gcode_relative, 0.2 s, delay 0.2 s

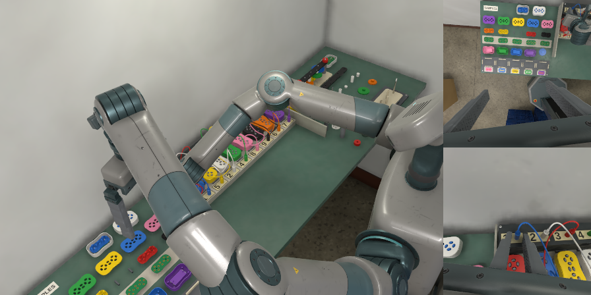R 811 1 87, 64 -29 -71, -40 -91 0, 24. L 524 380 522, 0 0 -100, 0 -100 0, 128. Base. Camera 68 801 1264, 38 -60 -70, -88 -48 -7

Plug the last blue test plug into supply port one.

T1 G91 G1 X-29.6 Y1.9 Z29.4 A0.3 B1.0 C1.2 S59.2
